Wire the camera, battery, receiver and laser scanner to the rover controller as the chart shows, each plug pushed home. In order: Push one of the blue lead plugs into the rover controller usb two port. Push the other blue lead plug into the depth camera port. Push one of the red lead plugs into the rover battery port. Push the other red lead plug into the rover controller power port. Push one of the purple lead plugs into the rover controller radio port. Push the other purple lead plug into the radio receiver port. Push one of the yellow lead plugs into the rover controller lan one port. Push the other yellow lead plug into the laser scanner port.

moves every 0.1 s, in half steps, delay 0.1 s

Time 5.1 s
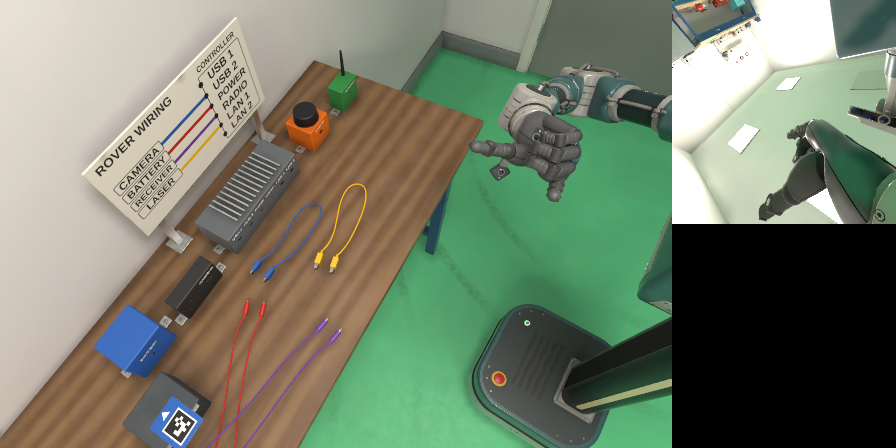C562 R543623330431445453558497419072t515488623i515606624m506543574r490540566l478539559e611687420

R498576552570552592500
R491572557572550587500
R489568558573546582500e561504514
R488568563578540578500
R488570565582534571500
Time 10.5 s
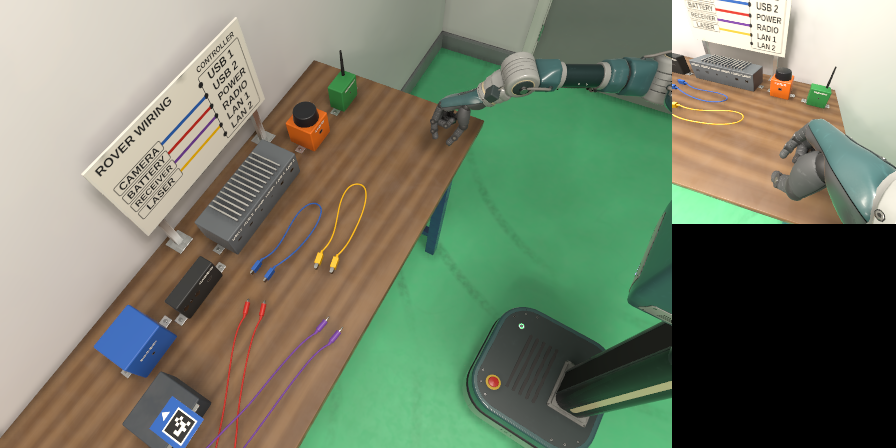C562 R542723422473589463419500558011t515528624i515565625m506543574r490541566l479539560e657687423

B525544503
B527549504
B529553504
B531557504
B533559504
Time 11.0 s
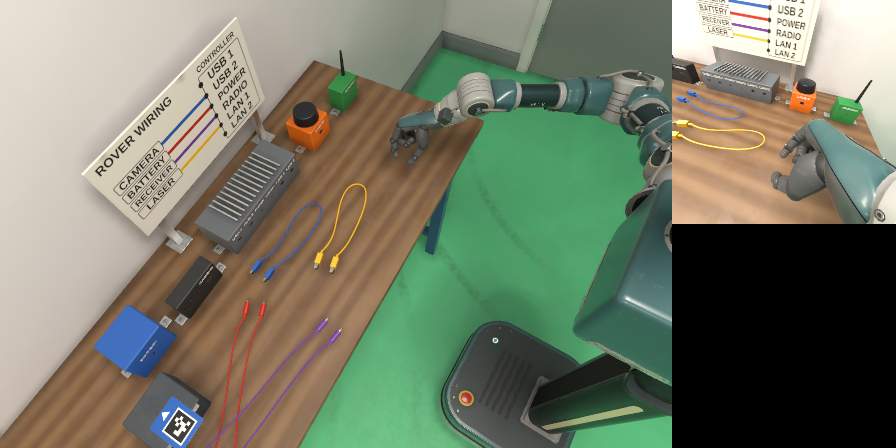C562 R515722409474589463418500557012t515527624i515566625m506543574r490540566l479539560e631687411

B534561504
B535562505
B535563505
B535562505
B534560504
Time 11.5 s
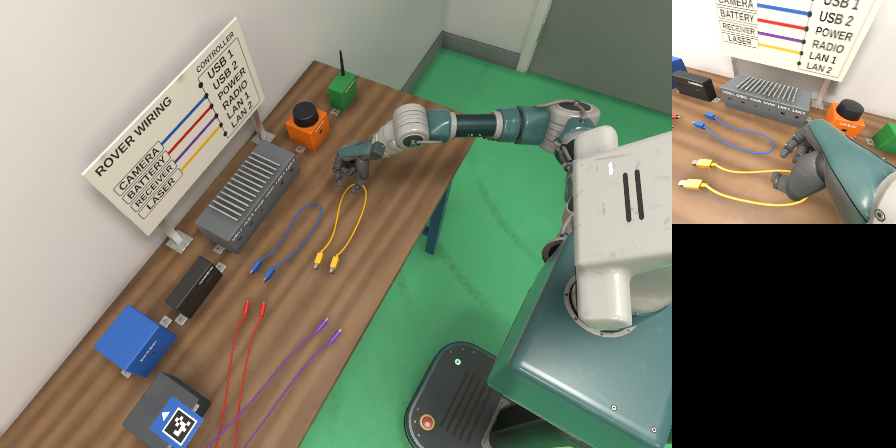C562 R480723390474589462417500556012t515527624i515566625m506543574r490540566l479539560e595687394

B532557504
B530554504
B528550503
B525545503
B522539503
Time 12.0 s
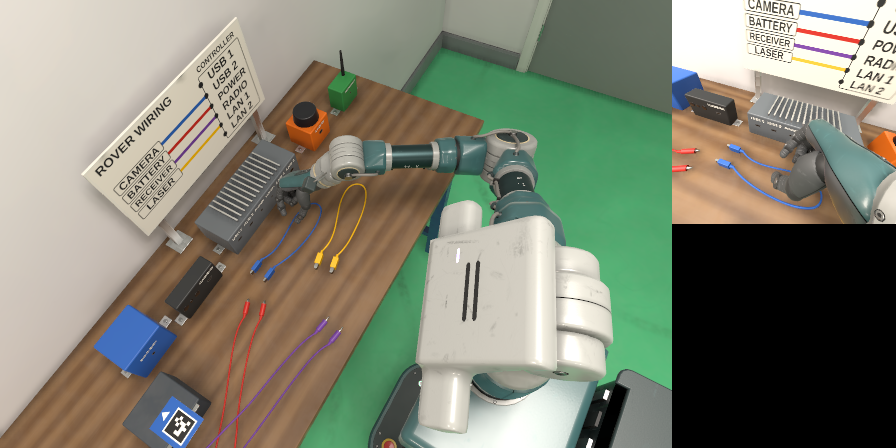C562 R448722373475589462416500555012t515527624i515566625m506543574r490540566l479539560e563687379

B519533503
B515527502
B511520501
B507513501
hold
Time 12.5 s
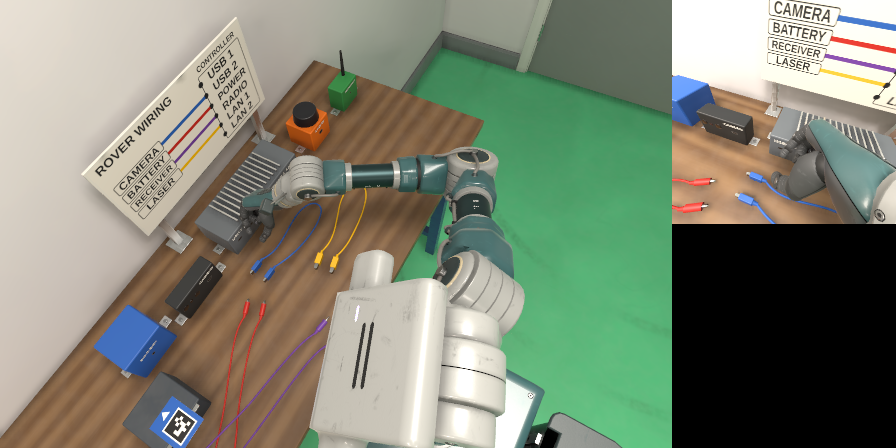C562 R430723363475589462416500554012t515527624i515566625m506543574r490540566l479539560e546686369

hold
hold
R497520489 B500501500
R492544479
R491562472
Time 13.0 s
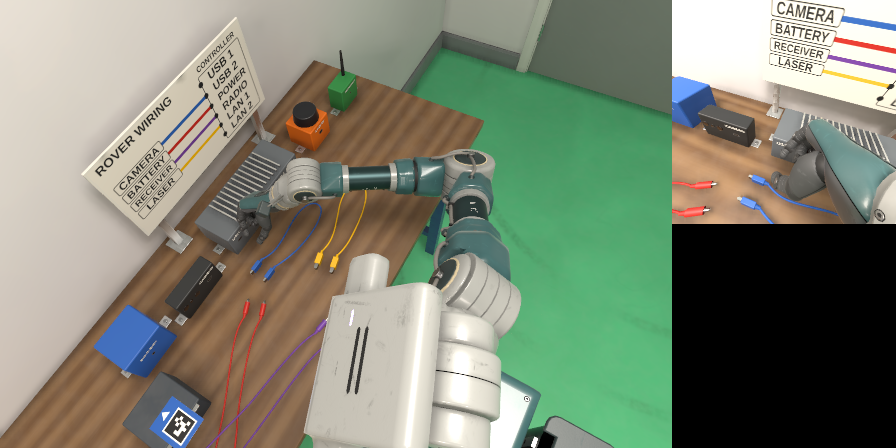C562 R429724362475589462416500554012t515527624i515566625m506543574r490540566l479539560e544687368

R493566472
R496562477
R498552482
R498540487
R497528492
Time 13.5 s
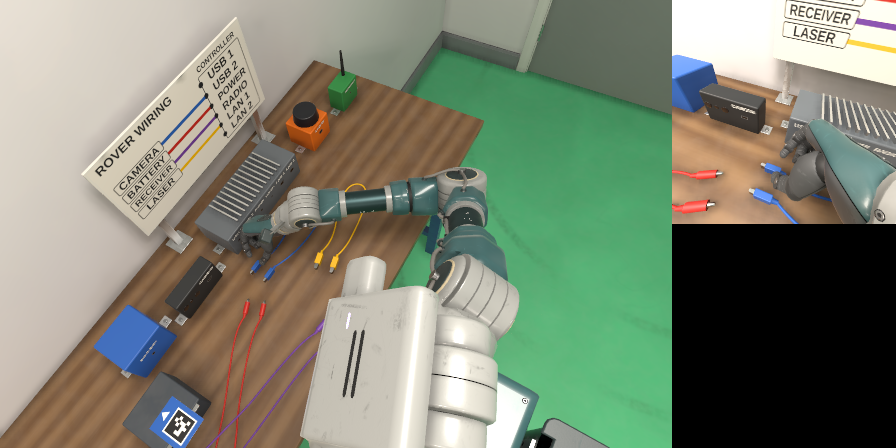C562 R427740355476589462416500553012t515527624i515566625m506543574r490540566l479539560e542695364

R500524497
R500522497
R500514497
hold
Rt499500501
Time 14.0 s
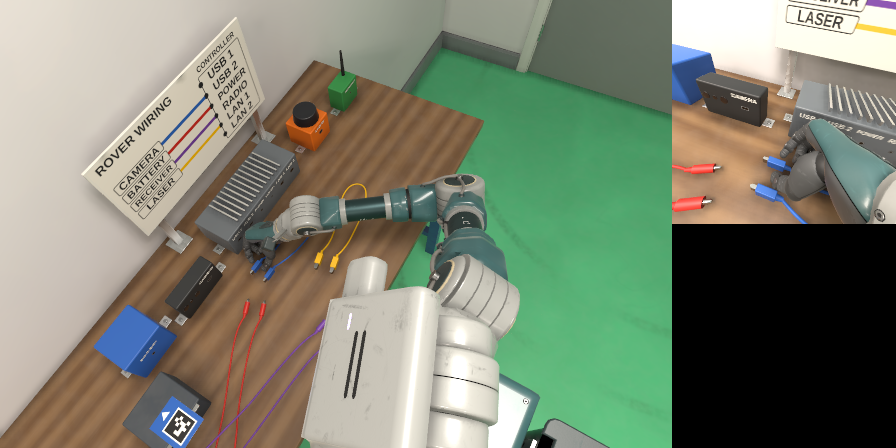C562 R427746355475589462416499554012t516527624i515566625m506543574r490540566l479539560e542697362

Rt499502500i500497499
Rt500506499i501493499m500500497r500500497l500500498
R501506496t499500500i500501500m500501500r499500500l501500500
R501502496t499501500i500501501m500500501r500500501l500500501
R500500497t498503501i500498501l500500501
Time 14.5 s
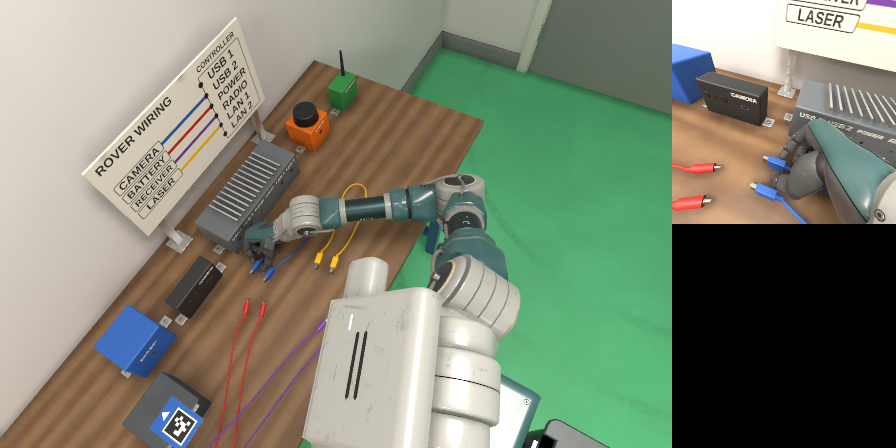C562 R427746355476589462415500553009t517529624i516562624m506544573r490540565l479539559e542697362

Ri500497501
Rt499505500i500495500
Rt499507500i500494500
Ri501494500
Rt499506500i501494500
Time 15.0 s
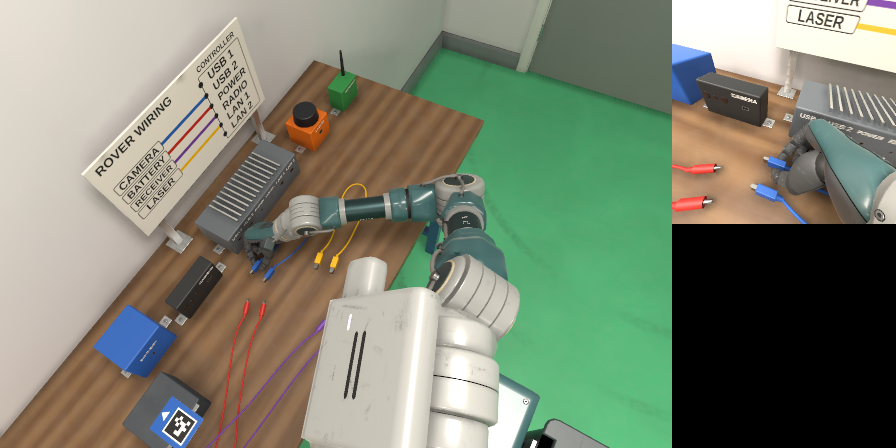C562 R426745355476589462415500553003t516532625i516557626m506543574r490540566l479539560e542697362

Rt499508499i501495499
Rt499507498i501494498r500500499
Rt499512496i501490496m500500497r500500497l500500498
Rt500517494i503485494l501500497
Rt500517494i503485494m500500497r500500497
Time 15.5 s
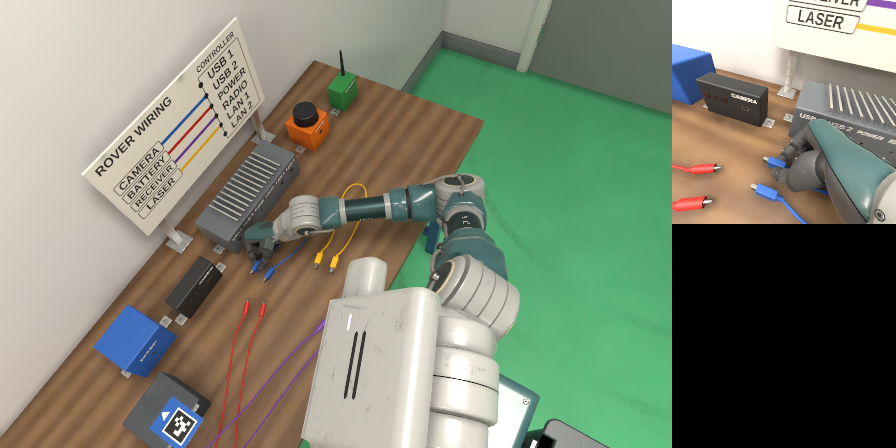C562 R426746355475589462415500553000t517534625i516555626m506543573r490540564l479539558e542697362

Rt500517494i503484494m500500497r500500497l501501497
Rm500500497r500500497
Rm500500497r500500497l500500498
Rm500500497r500500497l500500498
hold
